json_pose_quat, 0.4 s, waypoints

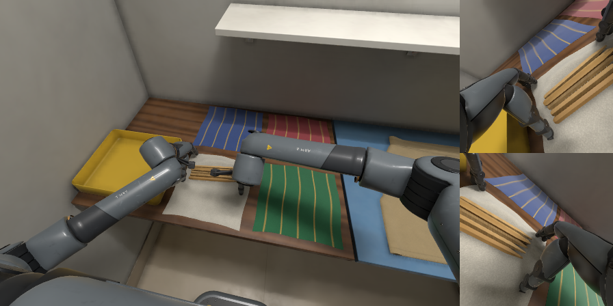R 525 46 15, 1 0 -100, 100 1 1, 96, tips 17 -13 121, 29 106 123, 6 109 124, -13 41 67. L 536 254 15, 1 -2 -100, -100 -1 -1, 96, tips 17 13 122, 29 -107 123, 6 -109 124, -13 -41 67. Base. Head 11 50. Camera 124 15 627, 62 13 -77, 20 -98 0
{"right": {"position": [0.525, 0.046, 0.015], "rotation": [0.003, 0.705, 0.709, 0.002], "gripper": 0.096, "thumb": [0.017, -0.013, 0.121], "index": [0.029, 0.106, 0.123], "middle": [0.006, 0.109, 0.124], "ring": [-0.013, 0.041, 0.067]}, "left": {"position": [0.536, 0.254, 0.015], "rotation": [0.002, 0.710, -0.704, 0.011], "gripper": 0.096, "thumb": [0.017, 0.013, 0.122], "index": [0.029, -0.107, 0.123], "middle": [0.006, -0.109, 0.124], "ring": [-0.013, -0.041, 0.067]}, "base": [0.000, 0.000, 0.000], "head": [0.199, 0.881]}

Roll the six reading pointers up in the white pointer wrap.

{"right": {"position": [0.519, 0.045, 0.012], "rotation": [-0.001, 0.705, 0.709, -0.002], "thumb": [0.017, -0.013, 0.122], "middle": [0.006, 0.103, 0.125]}, "left": {"position": [0.527, 0.254, 0.012], "rotation": [0.006, 0.711, -0.703, 0.008], "thumb": [0.016, 0.013, 0.122], "index": [0.030, -0.107, 0.123], "middle": [0.006, -0.104, 0.125]}}
